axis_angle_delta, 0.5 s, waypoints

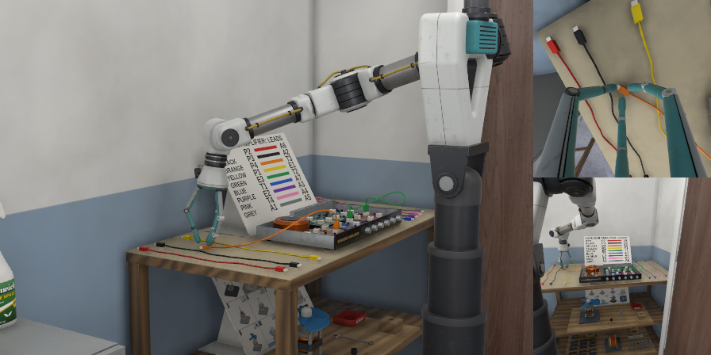R 699 16 866, 10 10 -99, -75 -64 -14, 23, tips 0 -18 200, 16 9 200, -16 9 200. Base. Camera -606 1649 1345, 55 -82 -15, -83 -56 0

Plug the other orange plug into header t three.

position: -0.1 0.0 -1.3; rotation: -0.02 0.48 -0.88 0.2; gripper: 2.3; thumb: 0.0 0.1 -0.1; index: 0.0 0.0 0.0; middle: 0.0 0.0 0.0
